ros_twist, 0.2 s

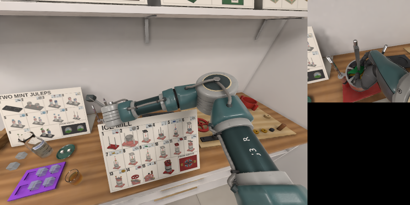R 520 255 173, 15 57 -81, 97 -23 1, 15, tips 17 26 106, 17 67 109, 6 44 63, -10 43 56, -22 42 51. Base. Head 3 37. Camera 138 6 570, 79 4 -61, 5 -100 0

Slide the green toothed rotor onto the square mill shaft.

twist: {linear: {x: 0.006, y: 0.001, z: 0.004}, angular: {x: 0.00, y: 0.00, z: 0.00}}
gripper: {position: 0.000}
thumb: {thumb_x: 0.000, thumb_y: 0.000, thumb_z: 0.000}
index: {index_x: 0.000, index_y: 0.000, index_z: 0.000}
middle: {middle_x: 0.000, middle_y: 0.000, middle_z: 0.000}
ring: {ring_x: 0.000, ring_y: 0.000, ring_z: 0.000}
little: {little_x: 0.000, little_y: 0.000, little_z: 0.000}
cmd_vel: {linear: {x: 0.000, y: 0.000}, angular: {z: 0.00}}
head: {pan: 0.00, tilt: 0.00}
